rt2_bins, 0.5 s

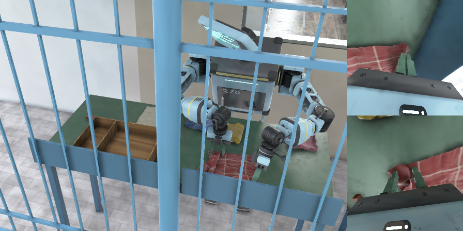R 524 -46 22, 0 0 -100, -1 100 0, 38. L 699 139 49, 43 -22 -88, 90 0 44, 2. Base. Camera 1865 113 1170, -79 -22 -58, -27 96 0

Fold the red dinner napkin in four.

0 128 128 126 128 128 128 166 128 128 128 128 128 128 255 128 128 128
